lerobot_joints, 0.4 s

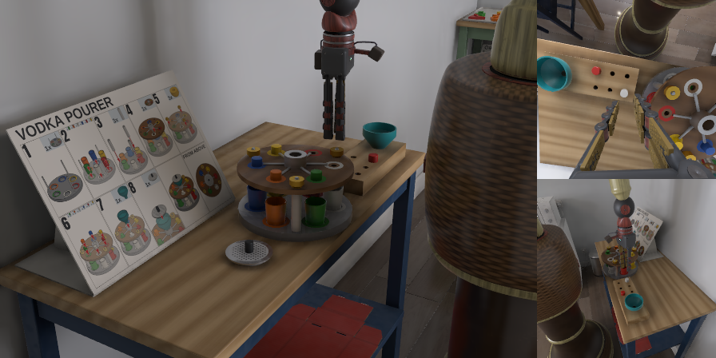R joints 20 31 21 120 -1 9 -23, 419 -143 957, -2 0 -100, -7 100 0, 30. Torso joints 412. Camera 37 1176 1448, 35 -84 -41, -93 -38 -1
{"j1.pos": 20.1, "j2.pos": 30.9, "j3.pos": 21.3, "j4.pos": 120.0, "j5.pos": -1.0, "j6.pos": 8.6, "j7.pos": -23.3, "grip.pos": 23, "t1.pos": 412.4}

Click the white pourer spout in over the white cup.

{"j1.pos": 21.2, "j2.pos": 35.1, "j3.pos": 24.2, "j4.pos": 116.8, "j5.pos": -7.2, "j6.pos": 4.4, "j7.pos": -18.2, "grip.pos": 23, "t1.pos": 412.4}
